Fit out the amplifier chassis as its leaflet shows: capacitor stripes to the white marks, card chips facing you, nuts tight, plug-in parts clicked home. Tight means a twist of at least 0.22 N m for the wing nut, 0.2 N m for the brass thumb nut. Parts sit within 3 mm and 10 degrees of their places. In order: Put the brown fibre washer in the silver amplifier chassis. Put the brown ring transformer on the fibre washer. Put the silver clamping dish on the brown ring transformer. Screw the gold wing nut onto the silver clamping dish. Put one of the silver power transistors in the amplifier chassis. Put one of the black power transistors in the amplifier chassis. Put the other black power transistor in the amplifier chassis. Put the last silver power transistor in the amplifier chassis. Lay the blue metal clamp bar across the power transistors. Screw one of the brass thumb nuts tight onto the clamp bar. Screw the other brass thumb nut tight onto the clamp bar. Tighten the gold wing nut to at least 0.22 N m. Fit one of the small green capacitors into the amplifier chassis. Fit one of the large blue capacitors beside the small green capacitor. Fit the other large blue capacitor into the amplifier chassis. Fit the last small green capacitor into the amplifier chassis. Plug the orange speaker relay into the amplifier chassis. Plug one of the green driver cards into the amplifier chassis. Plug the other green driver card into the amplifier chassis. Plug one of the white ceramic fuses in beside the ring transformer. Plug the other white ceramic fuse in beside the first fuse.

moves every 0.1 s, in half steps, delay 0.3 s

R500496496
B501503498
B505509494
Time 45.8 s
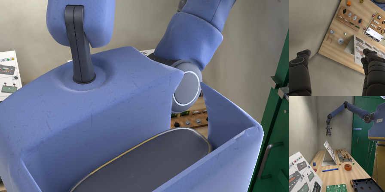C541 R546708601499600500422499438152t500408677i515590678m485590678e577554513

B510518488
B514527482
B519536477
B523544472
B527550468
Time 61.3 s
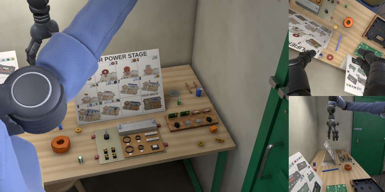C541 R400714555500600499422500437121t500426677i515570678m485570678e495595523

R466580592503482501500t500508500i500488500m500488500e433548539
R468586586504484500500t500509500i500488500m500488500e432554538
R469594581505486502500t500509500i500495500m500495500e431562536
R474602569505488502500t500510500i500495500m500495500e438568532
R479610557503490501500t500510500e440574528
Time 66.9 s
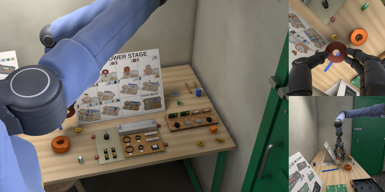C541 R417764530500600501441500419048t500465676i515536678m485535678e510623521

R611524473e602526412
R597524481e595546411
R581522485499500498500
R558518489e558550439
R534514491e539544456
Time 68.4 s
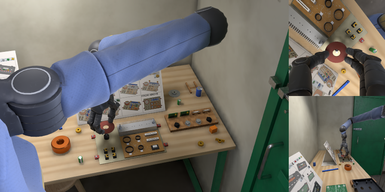C541 R455774520501600500441500419048t500465676i515536678m485535678e545638491

R499526498
R499526498e501524497
R499526498e505530493
R498528496
R499526498501500502500
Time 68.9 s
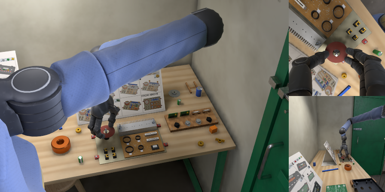C541 R455782520501600499441500419048t500465676i515536678m485535678e543642493

R499526498
R499524498
R499520498
R499510498
R501506497
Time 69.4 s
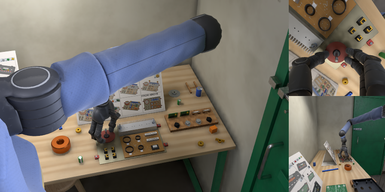C541 R454789520500600499441500419048t500465676i515536678m485535678e542646493

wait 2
Rt500509498i500493499m500493499
R501506497500502500500t500502499i500499500m500499499
Rt500493500i500506500m500506500
R499502498t500490501i500508501m500508501
R498492496t500489501i500509501m500509501
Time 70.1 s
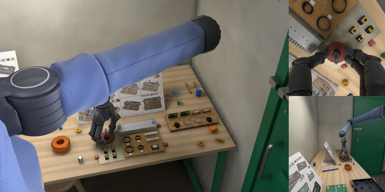C541 R454790520500600499441499419048t500465676i515536677m485535678e543647493

R495478496502498499500t500489501m500509501
R479462491502496499500t500495500i500502500m500505500
R456452486499494498500t500499500m500501500
R426456477499492498500t500502500i500499500m500499500e462492546
R406464474500492500500e439492563
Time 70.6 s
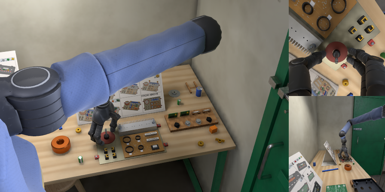C541 R454788520500600500442500419068t500453677i515544678m485544678e543646493

R392472470500490500500e427496574
R389474468500488500500m500499500e414502577
R390480467500488500500e409504575
R395484466500488500500e406508570
R408490470500490500500e414508559
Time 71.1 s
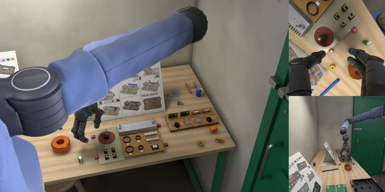C541 R432779514500600500448500415067t500454677i515544678m485544678e526644510

R425500475500492500500e429512546
R453510485
R477520492498498501500
R494514497
hold
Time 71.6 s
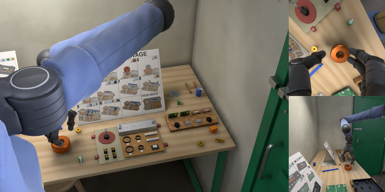C541 R408778506501600500456501410067t500454677i515544678m485544678e504647525

hold
R496502500503500501500t500496500i500504500m500504500
R494506501t500488500i500513500m500512500
R496512500t500486500i500515500m500515500
R497516499t500489500
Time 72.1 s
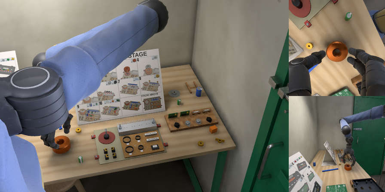C541 R408780506500600500456500410067t500454677i515544678m485544678e503648526

R499520498
R498520496
R498520496
R498518496
R499514498
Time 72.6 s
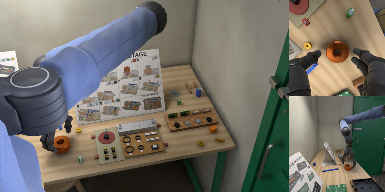C541 R407784507500600500456500410096t500440677i515558678m485559678e502652526

R499510498
hold
hold
hold
Rt500509500i500492500m500492500
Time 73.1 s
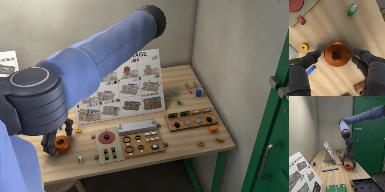C541 R407789507500600500456500410097t500440677i515559678m485559678e502654526

R499498498500502500500t500513500i500488500m500489500
Ri500488500m500489500
Rt500511500i500488500m500488500
Rt500510500i500489500m500488500
Rt500507499i500494499m500495499
Rt500517497i500488498m500489498
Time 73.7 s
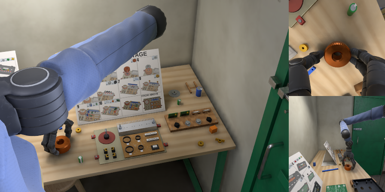C541 R407789507500600500455500411075t500451677i515548678m485549678e502654526

Rt500525494i500482496m500483496
Ri500481497
R498494496t500527494i500478496m500480496
R499482498e508486498
R504466500500498500500e515476494
R525448504e546464479
R550434512e573454462
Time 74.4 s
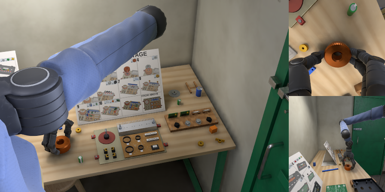C541 R407789507500600500455500411070t500454676i515546678m485546678e502654526

R573436517e593454444
R587444521e604458432
R595454523e605466422
R596458525e604474415
R595460528e598480412
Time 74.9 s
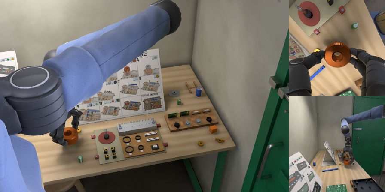C541 R421776511500600500456500410070t500454676i515546678m485546678e519644515

R596466525e588484411
R596478525e582492412
R589494522e566498420
R558528514e536508457
R523558504e506518494
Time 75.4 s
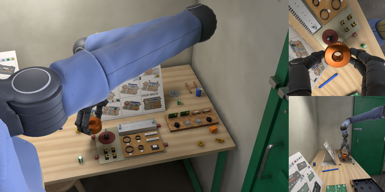C541 R447769518499600500456500410070t500454676i515546678m485546678e543639493

R501560502
R497540499
R496514497
R499498494
hold
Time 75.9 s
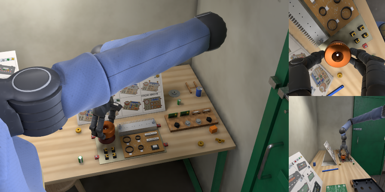C541 R455781521500600500456500410070t500454676i515546678m485546678e545643491

hold
R497492499
hold
R497492499
R497492499
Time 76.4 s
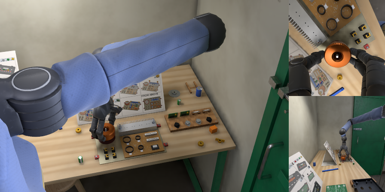C541 R455782520500600500456500410070t500454676i515546678m485546678e545643491

hold
R497490499
hold
hold
R499500498
R501506497499500498500
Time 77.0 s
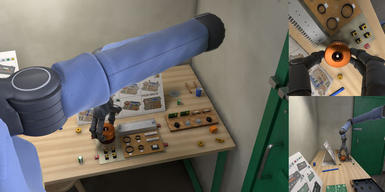C541 R455782521500600500456500410070t500454676i515546678m485546678e545643491

R501508497
R499506498
R497506499
R497504499
R499502498
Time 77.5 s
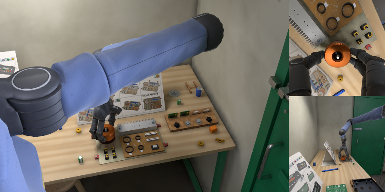C541 R455785521501600500456500410070t500454676i515546678m485546678e544644492

R499500498500500500500
R497498499
hold
hold
R497500499t500513498i500489499m500490499
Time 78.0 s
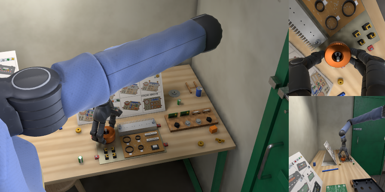C541 R455787521501600500456500410070t500454676i515546678m485546678e543645493

R497500499500502500500t500499500i500499500m500499500
Rt500498500i500501500m500501500
R499498498t500498500i500503500m500503500
R499484498t500497500i500503500m500504500
R503462496500498500500t500493500i500506500m500506500
R514438497t500494500e525474470
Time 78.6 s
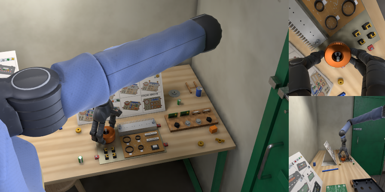C541 R455787521501600500455500410076t500451676i515549678m485549678e543646493

R531422499m500502500
R563418511t500499500i500501500
R590426526
R607442546
R613456561
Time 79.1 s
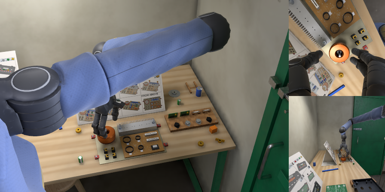C541 R462772522500600500456500410086t500445676i515554678m485553678e551640483

R613468573
R609474577499500498500
R607480583e510494485
R604486586e502492499
R602490590e493492516
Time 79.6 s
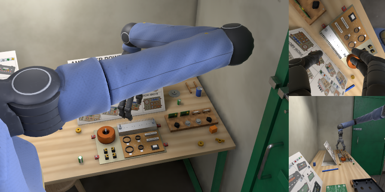C541 R490762538500600499457499410086t500445676i515554678m485553678e561639466

R598496595e484492529
R593500599
R588504602502500499500
R583512605
R576522609
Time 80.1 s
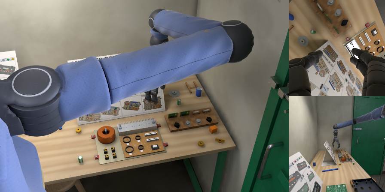C541 R519761565499600499457498410086t500445676i515554678m485553678e559637470

R560540609
R542556602e423520604
R518570579e426532589
R500574550e440538565
R494566519
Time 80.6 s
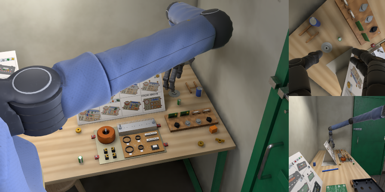C541 R534770591499600498457497410086t500445676i515554678m485553678e544638491

R496548505
R496524497
hold
hold
R497496499
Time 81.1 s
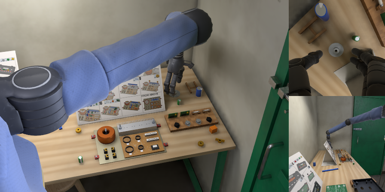C541 R535784598500600499457499410086t500445676i515554678m485553678e536645500

Rt500504500i500496500m500496500
R497500499t500512500i500488500m500488500
R499502498t500512500i500488500m500488500
R497504499502502499500t500512500i500488500m500488500
R497504499t500502500i500498500m500498500
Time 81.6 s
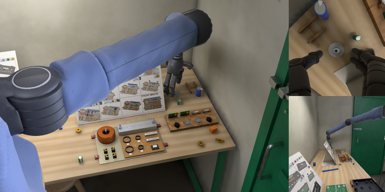C541 R534785598500600499457499410078t500449677i515550678m485549678e536645501

R499504498t500506499i500495499m500495499
R499504498t500501500i500499500m500499500
R498508496t500506499i500495499m500495499
R498512496t500500501i500498500m500499500
R498516496t500504500i500497500m500498500
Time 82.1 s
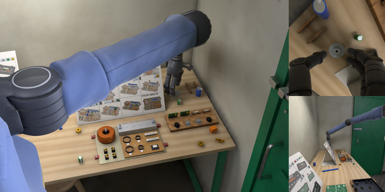C541 R534787598500600500456500410056t500461676i515539678m485539678e536646501

R499516498t500498501i500500501m500501501
R499512498t500499500
R498508496t500498500
hold
hold
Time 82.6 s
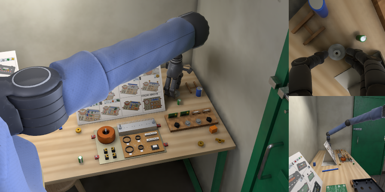C541 R534792599500600500456500410053t500462677i515537678m485538678e534648502

Ri500501500
hold
R499502498502500499500t500504500i500496500m500496500
Rt500512500i500488500m500488500
R498502496502502499500
Rt500512500i500488500m500488500
Rt500511500m500489500
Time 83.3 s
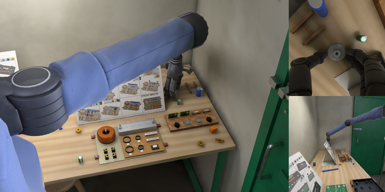C541 R534792598500600500456500410051t500463677i515536678m485537678e534649502

Rt500503499i500497499m500499499
Rt500507497i500494498m500496498
Rt500511495i500491497m500493497
R500500496
R500486496
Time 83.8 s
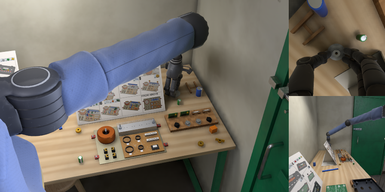C541 R534791598500600500455500411033t500472677i515528679m485527678e534649502

R500466491500498500500
R499440473
R495424450
R487422418e561464432
R473430396e566470420
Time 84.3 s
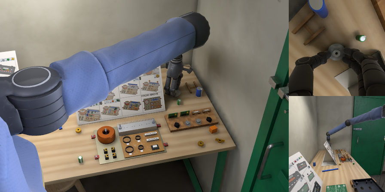C541 R534786597500600500456500410033t500472677i515528678m485527678e538645499

R459444383e564486413
R448456380e555496413
R438470379e545500420
R430476381e537502430
R423480385
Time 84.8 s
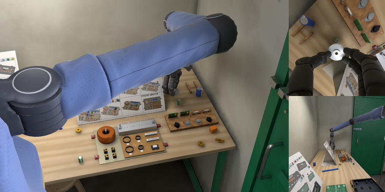C541 R528771574501600502456502410033t500472676i515528678m485528678e556639474

R418484388
R411490392
R406494396498498501500
R400496402
R394500407
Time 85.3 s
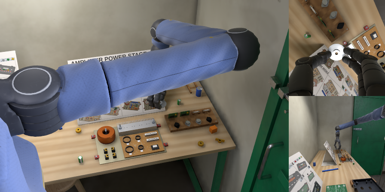C541 R509766545501600501456502410033t500472676i515528678m485528678e564640458

R389502417
R382504426e477496554
R375508443e461490583
R375512464e445496599
R390518494e441504601
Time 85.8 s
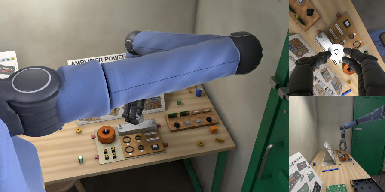C541 R483766521501600502456502410033t500472676i515528678m485528678e562640463

R412524519e443502591
R448528526e459504559
R478528519
R494516506
R499504498
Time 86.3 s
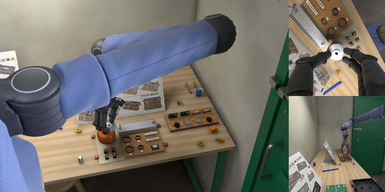C541 R456771518501600501456501410033t500472676i515528678m485528678e547640488

hold
hold
R496498500
R496500502
R497504499
